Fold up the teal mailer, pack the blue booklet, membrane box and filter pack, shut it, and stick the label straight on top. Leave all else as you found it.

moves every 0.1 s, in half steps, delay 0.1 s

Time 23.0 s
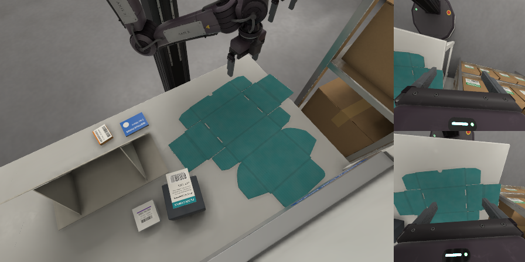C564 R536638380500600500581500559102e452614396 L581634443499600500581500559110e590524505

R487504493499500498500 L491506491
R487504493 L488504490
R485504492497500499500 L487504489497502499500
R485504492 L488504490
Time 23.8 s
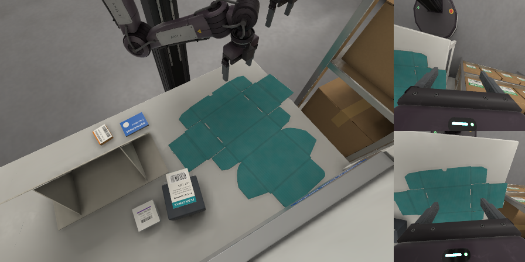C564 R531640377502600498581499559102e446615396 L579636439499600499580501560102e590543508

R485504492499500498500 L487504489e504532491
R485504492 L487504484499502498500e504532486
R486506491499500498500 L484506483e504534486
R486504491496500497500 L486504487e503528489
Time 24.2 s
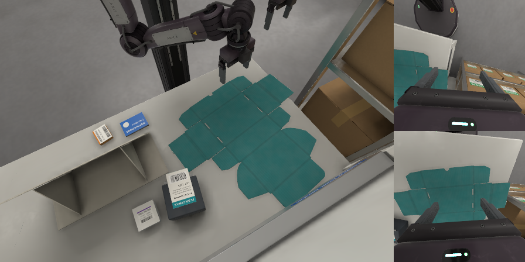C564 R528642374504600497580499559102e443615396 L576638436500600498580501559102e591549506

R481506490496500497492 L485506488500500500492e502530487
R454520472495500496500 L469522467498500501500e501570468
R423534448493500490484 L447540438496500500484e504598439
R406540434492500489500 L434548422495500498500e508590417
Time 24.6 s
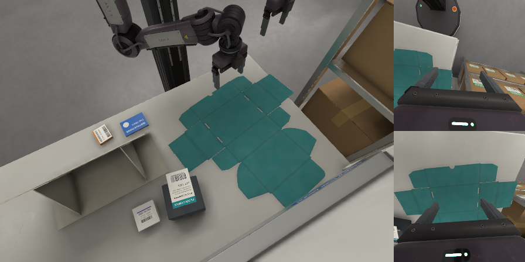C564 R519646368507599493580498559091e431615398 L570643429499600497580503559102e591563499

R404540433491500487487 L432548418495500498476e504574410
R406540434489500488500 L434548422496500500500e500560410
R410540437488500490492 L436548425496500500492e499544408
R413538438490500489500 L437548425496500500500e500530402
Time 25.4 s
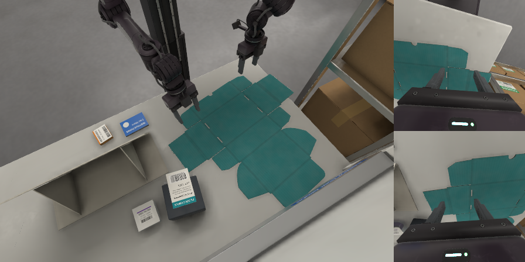C564 R486661344522596481580494560070e422609429 L547661400500600491580506559070e591580465

hold
hold
hold
hold
hold
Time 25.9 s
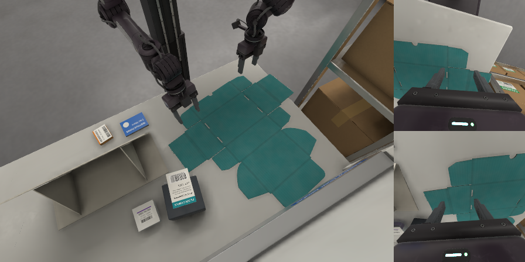C564 R486661344521596481580494560070e421609428 L547661400499600491580506559070e591580465

hold
hold
Re496502488
Re490504481
Re491506478
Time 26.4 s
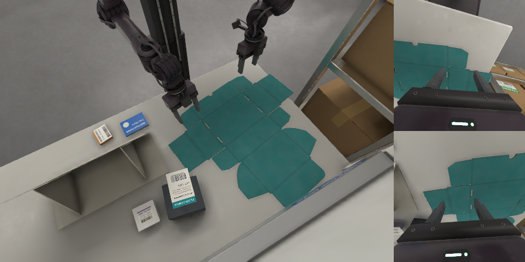C564 R486661344521596481580494560070e420609426 L547661400499600491580506559070e591580465

Re495508478
Re495508473
Re493506470
Re491506466
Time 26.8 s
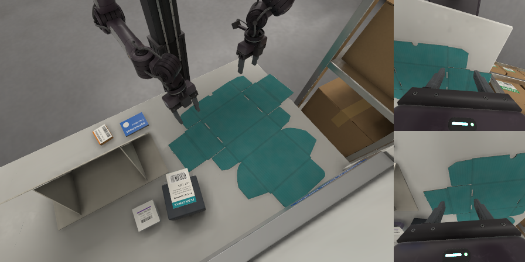C564 R486661344521596481580494560070e417610420 L547661400499600491580506559070e591580465

Re491506462
Re488506456
Re485502449
Re479498443
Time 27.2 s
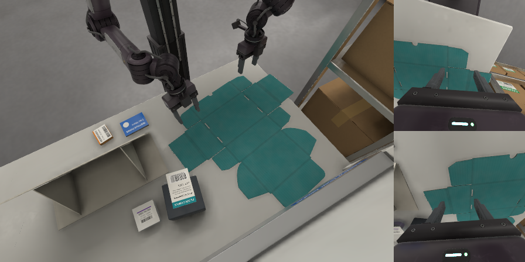C564 R486661344521596481580494560070e412611410 L547661400499600491580506559070e591580465

Re472494434
R499500503e466488427
R499500503e464480419
Re463472413
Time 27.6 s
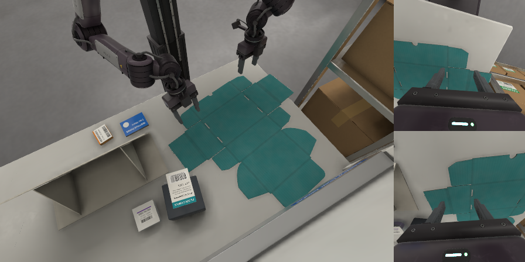C564 R486661344521596481580494560070e403608394 L547661400499600491580506559070e591580465

Re465466412
Re469460412
Re476454411
R499498503e482450415
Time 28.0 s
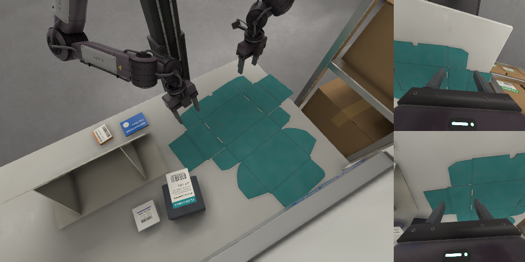C564 R486661344521596481580494560070e396598375 L547661400499600491580506559070e591580465

Re490448421
Re496448428 L499498503
Re501452438
hold
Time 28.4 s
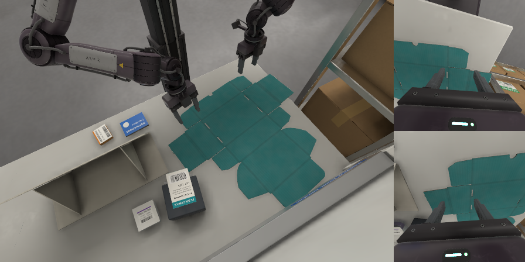C564 R486661344521596481580494559070e394587359 L547661400499600491580506559070e591580465

Re502490487
hold
R498498501
hold
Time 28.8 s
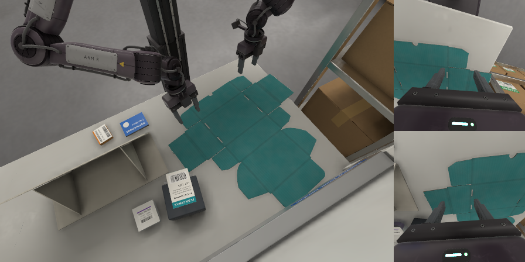C564 R486661344521596481580494560070e394585358 L547661400499600491580506559070e591580465

R492510511506498503500 L501512502
R477538530521498514500 L504546503
R470566538526500520500 L502574504
R481584533519500515500 L500582500
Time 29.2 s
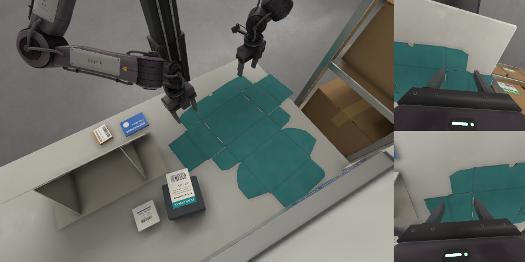C564 R482672350512599495580494559070e398589358 L548673400499600491580506559070e589583467

R492582520511500508500 L497572499
R497556511 L496548502
R499530503 L497528504
R498518501 L499518503
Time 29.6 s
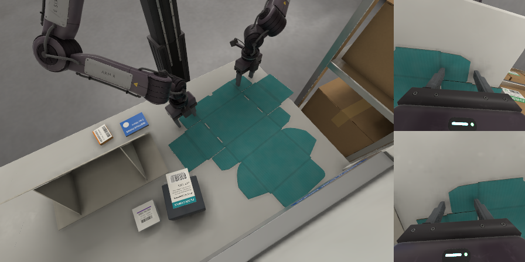C564 R481682351509600498580493559070e401593361 L547682400499600491581506559070e586586467

R499512503 L498512501
R499512503500500500500 L498512501
hold
hold
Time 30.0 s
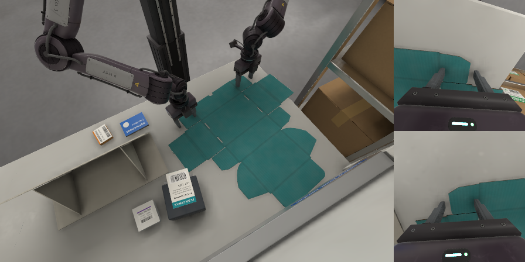C564 R481683351508600497580496559070e402594361 L547683400501600492581504559070e586587466

R506508508 L490508494
R514504513 L483504489
R518502517 L479502486
R517500516 L482500487
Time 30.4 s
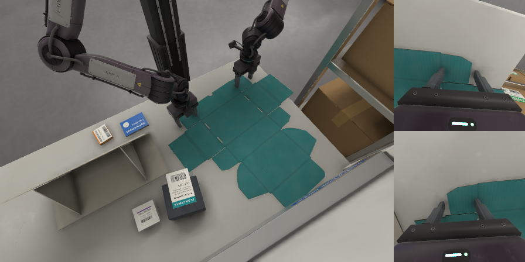C564 R483683353507600497580496559072e403595361 L546683399501600492581504559072e585588464

R514490513 L484490491
R509478509 L487478493e507492496
R509466509 L488466495
R514458513 L485458492
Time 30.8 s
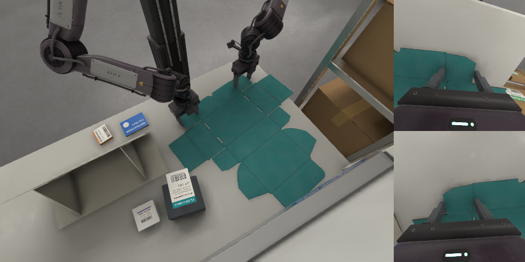C564 R484679353508600497580495559072e404596361 L545679398500600492581504559072e586587463

R522454520 L476454485
R532454526e529502482 L468454478
R542460532e542498469 L457458471
R552468538e550498467 L449466464
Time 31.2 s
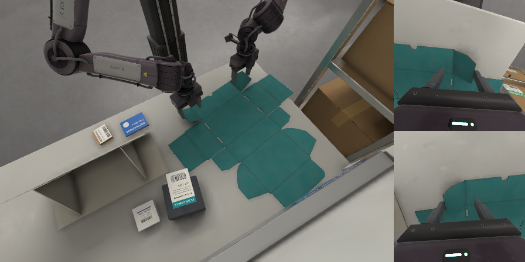C564 R489669357507600496581496559073e410595357 L540669395501600492581504559073e585587457

R559482543e556500468 L442482458
R560498545505500493488e549498474 L440500459496500505488e478510450
R553520540510500485500e513494486 L447520465490500515500e491508487
R539522527516500478480e476486492 L459538474484498522480e504510534
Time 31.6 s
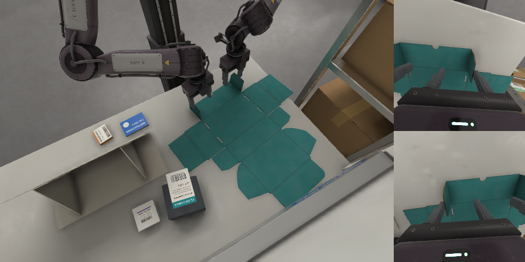C564 R500668366511599499580492559070e420595352 L528664386498600490581507559069e580589445

R524530519520500474500e449484502 L478556489480498526500
R515536512521500471490 L497568504477500530481
R506536508522500468500 L503544501473500535500
R496532502520500469500 L506534506475500529500
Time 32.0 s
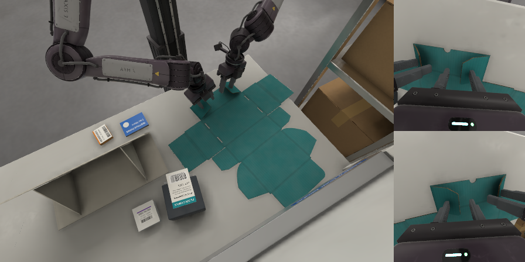C564 R504677368533593517575464555047e409592353 L525677384475593474575535556048e583590460

R492520498510500481500 L503520505483500518500
R494506497503500492500
L500502500
hold
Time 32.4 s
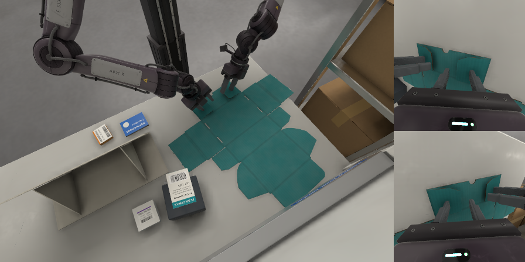C564 R504678368539590519573457554047e405591355 L525678384470591470573542554048e584589466

R496496497500500500503 L500494500
R496454497497500504500 L500454500501500497503
R497412495495500507509 L504412498503500494509
R502410478492500511500 L521410489506500490500
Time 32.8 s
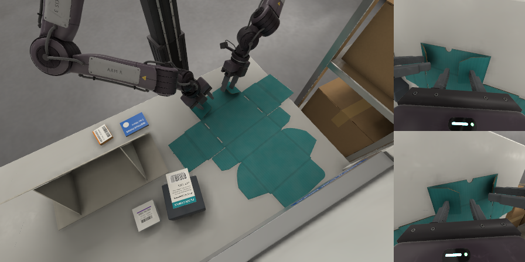C564 R503668367536591518574460554056e404588352 L526668384472592471574540555048e586587466

R507432453491500514514 L543434479510500485522e518474452
R517462421488500515500 L570464461514500484500e511474435
R523490397485500519500 L592490447513500482500e503478433
R522512389489500517500 L600512445512500485500
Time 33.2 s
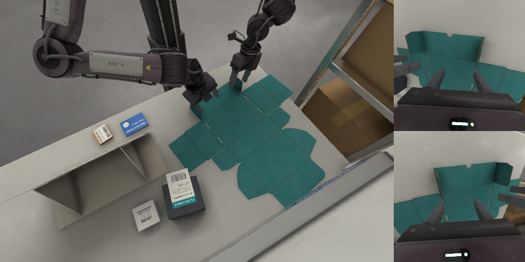C564 R507660351526596509578474557070e415587346 L540659375484596479578526557070e588582454

R518524393491500514500 L599526452510500485500
R516530397490500512500 L597530456509500486500
R513532396490500512500 L596532458507500487500
R513534396490500512500 L597534456508500489500
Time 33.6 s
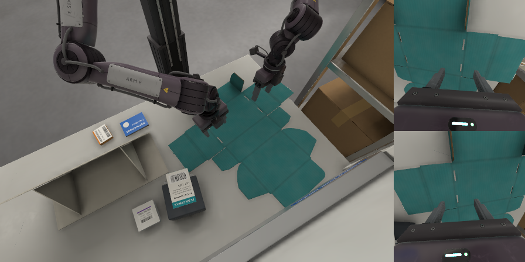C564 R511668323515599503580486559070e428586341 L565668363494599487580513559070e587580444

R516538399489500510500 L594538455508500489500
R517554416492500506500 L575554458506500490500
R517568441494500506500 L551568468
R510556472 L523556483500500496500
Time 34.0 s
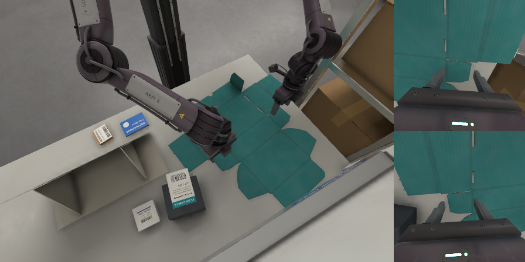C564 R515681307509600499580493559070e444585341 L580680354499600491580506559070e579580430

R503530496 L504532498
R503510510 L492512502
R507506512 L488504499
R510504515 L485504497
